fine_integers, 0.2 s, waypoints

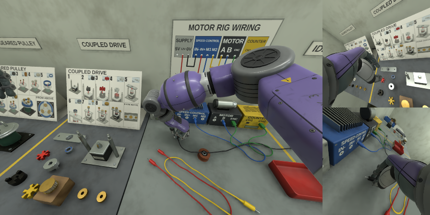R 495 -153 31, -1 0 -100, -31 -95 0, 6, tips 13 35 125, 25 55 126, 6 56 125, -10 42 56. L 460 308 318, 0 0 -100, -96 -26 0, 23, tips 15 -28 125, 24 -66 125, 6 -66 125, -10 -41 66. Base. Camera 183 -16 443, 79 -15 -59, -18 -98 0
49465,-15321,3133,31031,-4864,-92,568,1290,3485,12470,2464,5485,12645,634,5620,12534,-979,4235,5572,45999,30783,31758,24954,-19040,25,2325,1506,-2773,12469,2398,-6610,12534,591,-6585,12544,-1038,-4059,6585,0,0,0

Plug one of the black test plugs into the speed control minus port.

49472,-15330,1684,31041,-4861,-51,0,1657,5006,11992,2218,4566,12317,589,5061,12287,-976,4197,5644,45985,30741,31744,24955,-19040,25,2371,1505,-2728,12496,2354,-6621,12587,589,-6553,12540,-1042,-4066,6551,-7,-15,0
